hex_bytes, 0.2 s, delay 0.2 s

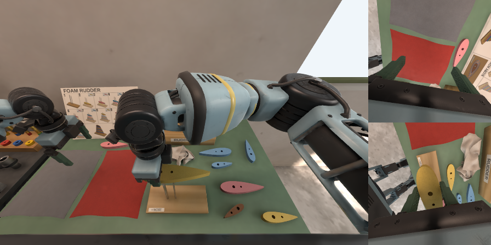R -74 340 156, 0 100 0, 1 0 100, 47. L -402 393 275, 1 100 1, 0 -1 100, 110. Base. Head 0 43. Camera 588, 0 68 73, 100 0 0

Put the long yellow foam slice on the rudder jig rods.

8017FD85E800800800934800800800800800800000800800800800800
